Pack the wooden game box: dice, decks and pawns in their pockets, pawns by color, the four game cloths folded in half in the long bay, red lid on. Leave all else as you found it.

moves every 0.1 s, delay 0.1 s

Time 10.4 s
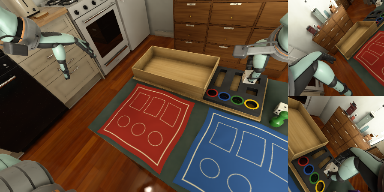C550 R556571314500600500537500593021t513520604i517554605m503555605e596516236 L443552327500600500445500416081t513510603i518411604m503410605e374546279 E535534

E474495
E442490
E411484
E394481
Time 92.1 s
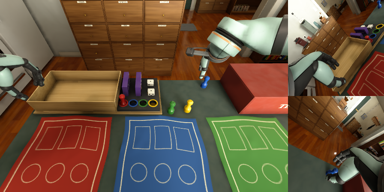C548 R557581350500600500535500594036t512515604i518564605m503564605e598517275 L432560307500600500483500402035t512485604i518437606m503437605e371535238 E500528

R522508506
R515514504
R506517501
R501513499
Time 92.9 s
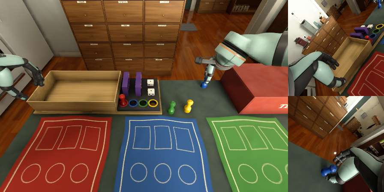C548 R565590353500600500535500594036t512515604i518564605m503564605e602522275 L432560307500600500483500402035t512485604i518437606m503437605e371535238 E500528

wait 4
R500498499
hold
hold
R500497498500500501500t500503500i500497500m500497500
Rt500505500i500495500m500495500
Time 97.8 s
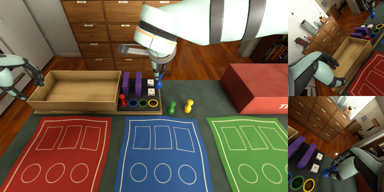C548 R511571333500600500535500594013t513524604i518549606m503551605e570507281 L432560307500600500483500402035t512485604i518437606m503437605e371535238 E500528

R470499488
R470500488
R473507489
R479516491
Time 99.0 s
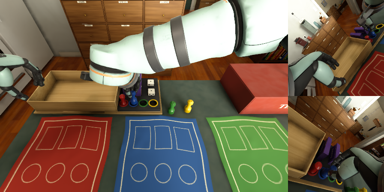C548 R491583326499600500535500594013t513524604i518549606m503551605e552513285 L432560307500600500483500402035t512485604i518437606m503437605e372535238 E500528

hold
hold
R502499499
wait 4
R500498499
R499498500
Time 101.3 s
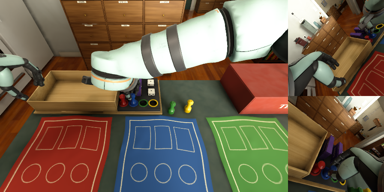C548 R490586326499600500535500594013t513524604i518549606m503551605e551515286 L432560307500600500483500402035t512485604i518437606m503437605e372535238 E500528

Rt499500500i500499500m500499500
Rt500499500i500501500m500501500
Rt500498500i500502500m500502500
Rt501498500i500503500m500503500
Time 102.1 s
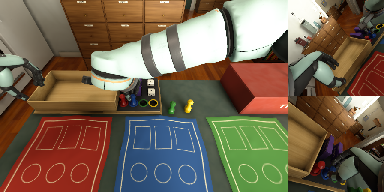C548 R490586326499600500535500594022t513520604i518554606m503555605e551515286 L432560307500600500483500402035t512485604i518437606m503437605e372535238 E500528

Rt500501500
hold
hold
hold
R501496499
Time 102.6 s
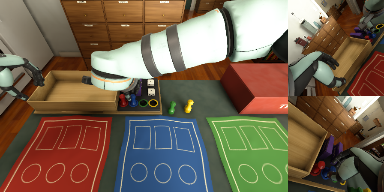C548 R490586326499600500535500594025t513521604i518558605m503558606e551515286 L432560307500600500483500402035t512485604i518437606m503437605e372535238 E500528

R501492499i500499500
R501485499
R502480498t500497500i500503500m500503499
R505477497t500494500i500506500m500506499
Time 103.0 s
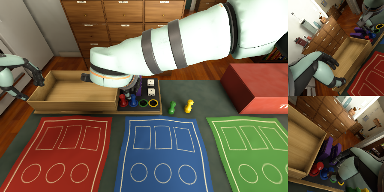C548 R490583326499600500535500594025t513521604i518558605m503558606e551513285 L432560307500600500483500402035t512485604i518437606m503437605e372535238 E500528

R509477497m500506500
R517485496
R525496495e522500501
R528501495
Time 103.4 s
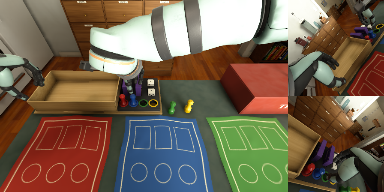C548 R494575325499600500535500594036t512515604i518564605m503564605e556508283 L432560307500600500483500402035t512485604i518437606m503437605e372535238 E500528

R528502495
R528503494
R527503494
R527503494500500499500
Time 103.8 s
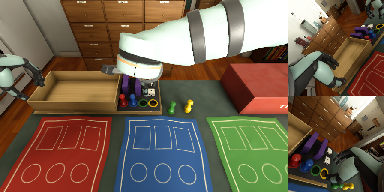C548 R506577324499600500535500594037t512515604i518564605m503564605e567508282 L432560307500600500483500402035t512485604i518437606m503437605e371535238 E500528

R528502494
R528502494
R527504494
R523510495
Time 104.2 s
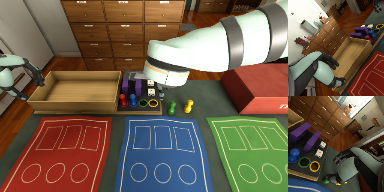C548 R518579321500600500535500594037t512515604i518564605m503564605e578508280 L432560307501600500483500402035t512485604i518437606m503437605e371535238 E500528

R517515496
R510518498
R504518499
R501513499
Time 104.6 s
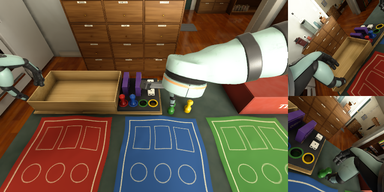C548 R525585320500600500535500594037t512515604i518564605m503564605e584511280 L432560307500600500483500402035t512485604i518437606m503437605e371535238 E500528

R500508499
R501503499
hold
hold
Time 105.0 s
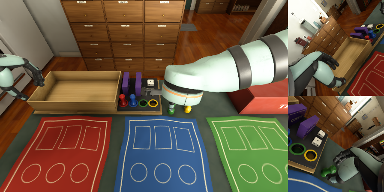C548 R525590320500600500535500594037t512515604i518564605m503564605e583513281 L432560307500600500483500402035t512485604i518437606m503437605e371535238 E500528

hold
Rt500505500i500496500m500495500
hold
Ri500496500m500495500
Rt500504500i500496500m500495500
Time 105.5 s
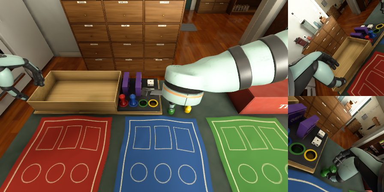C548 R525590320500600500535500594029t513519604i518561605m503560605e583513281 L432560307500600500483500402035t512485604i518437606m503437605e371535238 E500528

Ri500496500m500495500
Rt500503500i500496500m500495500
Rt500504500i500496500m500495500
Rt500504500i500496500m500495500
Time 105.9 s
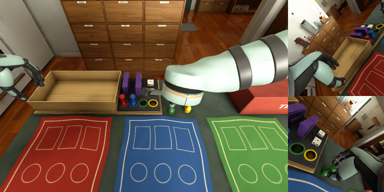C548 R525590320500600500535500594021t513522604i518556605m503554605e583513281 L432560307500600500483500402035t512485604i518437606m503437605e371535238 E500528

Rt500504500i500496500m500495500
Rt500502500i500496500m500495500
Rt500501500i500499500m500499500
Rt500506499i500498499m500499499
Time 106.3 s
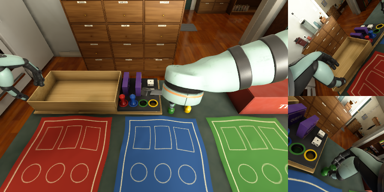C548 R525590320500600500535500594015t513524605i518552605m503550606e583513281 L432560307500600500483500402035t512485604i518437606m503437605e371535238 E500528

Rt501510497i500496498m500498498
Rt501512496i499494498m501496498
Rt501510497
Rt500510497i499493498m500495498
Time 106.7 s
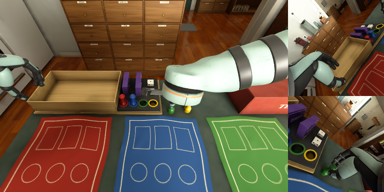C548 R525590320500600500535500594013t513526604i518553605m503551605e583513281 L432560307500600500483500402035t512485604i518437606m503437605e371535238 E500528

Rm500495498
hold
hold
R500495499
R500490499
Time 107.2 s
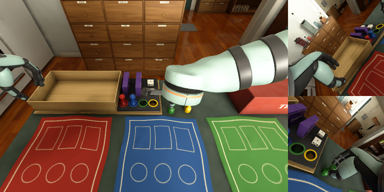C548 R525590320500600500535500594013t513526604i517553605m503550605e583513281 L432560307500600500483500402035t512485604i518437606m503437605e371535238 E500528

R501482499
R501475499
R500469499
R498467499
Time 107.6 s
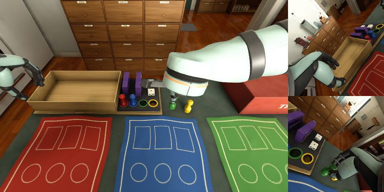C548 R525581320500600500535500594013t513526604i517553605m503550605e584509279 L432560307500600500483500402035t512485604i518437606m503437605e371535238 E500528

R489472502
R479480504
R471489506
R468496507
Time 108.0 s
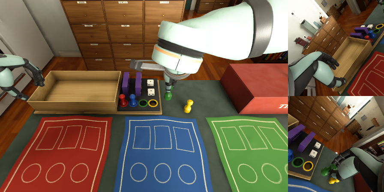C548 R519571322500600500535500594013t513526604i517553605m503550605e580504277 L432560307500600500483500402035t512485604i518437606m503437605e371535238 E500528

R467499507
R468500506
R473507505
R479515504
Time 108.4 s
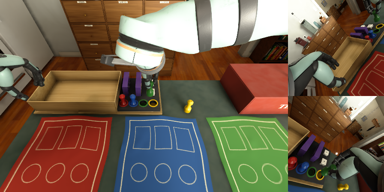C548 R504572325500600500535500594013t513526604i517553605m503550605e566505281 L432560307500600500483500402035t512485604i518437606m503437605e371535238 E500528

R488521502
R496522500
R501517499
R502510499
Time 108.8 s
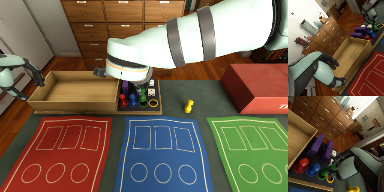C548 R499581326500600500535500594013t513526604i517553605m503550605e559510284 L432560307500600500483500402035t512485604i518437606m503437605e372535238 E500528

R501504499
hold
hold
hold
R502498499
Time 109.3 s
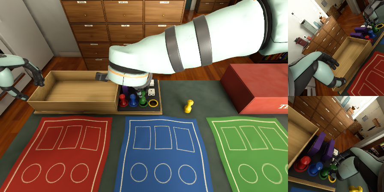C548 R499583326500600500535500594013t513526604i517553605m503550605e559512285 L432560307500600500483500402035t512485604i518437606m503437605e372535238 E500528

R502498498
R502499497
R503499497
hold
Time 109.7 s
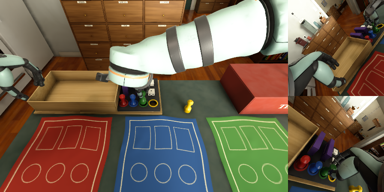C548 R500583326500600500535500594013t513526604i517553605m503550605e560512285 L432560307500600500483500402035t512485604i518437606m503437605e371535238 E500528

R501500499t499510497i500493498
R501502499
R501503499
R501504499
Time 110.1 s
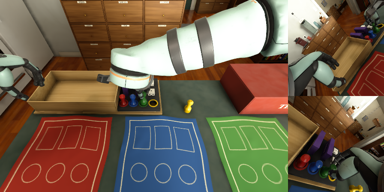C548 R500584325500600500535500594013t512526604i518552605m503551605e560512285 L432560307500600500483500402035t512485604i518437606m503437605e371535238 E500528

R501504499
R501503499
R501503499
hold
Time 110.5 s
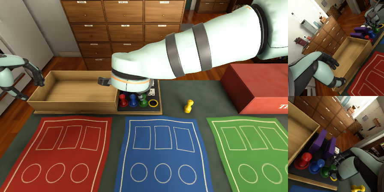C548 R500586325500600500535500594013t512526604i518552605m503551605e560513286 L432560307500600500483500402035t512485604i518437606m503437605e371535238 E500528

R501500499
hold
hold
Rt500508498i500495499
Rt500504499i500498499m500498499
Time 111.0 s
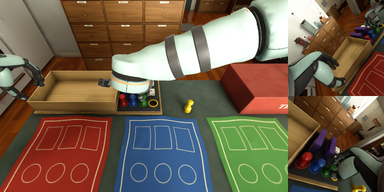C548 R500587325500600500535500594013t512526604i518552605m503551605e559514286 L432560307500600500483500402035t512485604i518437606m503437605e371535238 E500528

Rt500499500i500501500m500501500
Rt500499500
Rt500498500i500502500m500502500
Rt500498500i500502500m500502500
